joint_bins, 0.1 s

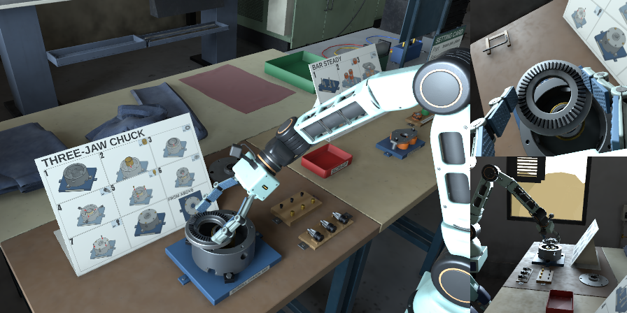R joints 4 17 0 117 68 47 65, 541 147 147, 35 65 -68, 87 -49 -1, 101. Torso joints 325. Camera 68 691 805, 50 -67 -55, -79 -61 3

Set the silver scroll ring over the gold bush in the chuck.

132 129 126 129 128 132 123 159 128
